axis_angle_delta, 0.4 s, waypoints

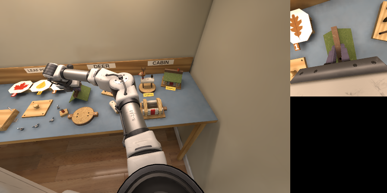R 658 596 72, 41 17 -90, 40 -92 0, 15. Base. Camera 247 23 601, 66 20 -73, 29 -96 0

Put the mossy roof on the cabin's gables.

position: -0.1 -3.2 6.0; rotation: 0.16 0.02 -0.99 0.5; gripper: 0.8
base: 0.0 -0.1 0.0
